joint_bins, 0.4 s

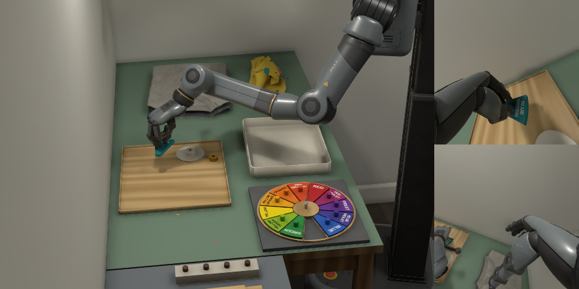R joints 107 33 -67 71 -106 88 -120, 588 92 488, 0 0 -100, 100 0 0, 96, tips 17 -13 122, 29 106 123, 6 107 125, -18 107 121. L joints 22 24 -20 83 -5 -72 59, 658 309 94, 6 4 -100, -84 -54 -8, 3, tips 17 -35 123, 24 -55 124, 6 -55 124, -13 -40 60. Torso joints 716. Base. Camera 129 2055 1189, 17 -83 -52, -98 -18 -3

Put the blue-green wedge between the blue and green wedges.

128 128 128 128 128 128 128 255 128 128 128 128 128 128 128 128 128 128 128 128 95 173 139 173 206 168 39 0 128 128 128 128 128 128 128 128 128 128 128 127 129 128 128 128
